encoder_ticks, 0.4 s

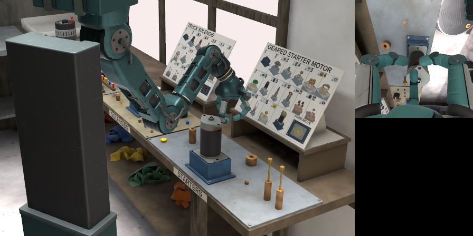R joints 12 29 101 -27 -97 -146, 529 -150 231, 2 0 -100, -53 85 -1, 25, tips 0 -21 137, 18 10 136, -18 10 137. Torso joints 827. Base. Camera -958 -815 951, 79 46 -40, 50 -86 0
2188,2372,3199,1737,940,388,25,0,-21,137,18,10,136,-18,10,137,827,0,0,2048

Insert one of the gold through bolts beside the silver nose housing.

2249,2387,3145,1675,918,494,25,0,-21,137,18,10,136,-18,10,137,827,0,0,2048
